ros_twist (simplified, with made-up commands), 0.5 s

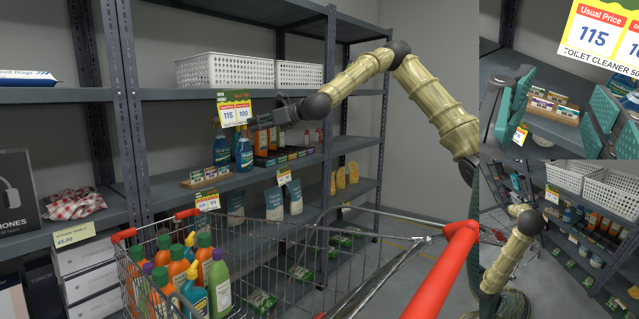R 797 -232 631, 90 -35 -25, -36 -93 0, 57. Base. Camera 609 750 709, 25 -95 -21, -97 -25 -4

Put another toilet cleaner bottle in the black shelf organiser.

twist: {linear: {x: 0.000, y: 0.000, z: 0.000}, angular: {x: 0.00, y: 0.00, z: 0.00}}
gripper: {position: 0.057}
cmd_vel: {linear: {x: 0.000, y: 0.000}, angular: {z: 0.498}}
